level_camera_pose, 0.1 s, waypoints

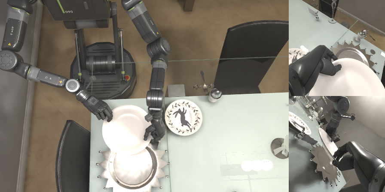R -172 1234 331, 35 76 -54, 75 -58 -33, 1, tips 16 39 124, 23 56 125, 7 54 125, -10 43 56, -22 41 51. L 18 1235 229, -55 73 -39, -78 -29 55, 0, tips 17 -38 123, 16 -56 124, 6 -45 62, -10 -43 56, -22 -42 51. Camera 2131, 0 94 34, 100 0 0
R457808333535576446575442467001t500500500i500500500m500500500r500500500l500500500 L504809307445573461422471555000t500500500i500500500m500500500r500500500l500500500

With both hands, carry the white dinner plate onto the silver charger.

R458808327533576444573442465000t500516494i499493497m499494497r500499500l501499501 L504809300445574461423472558000t500488496i503513495r500501500
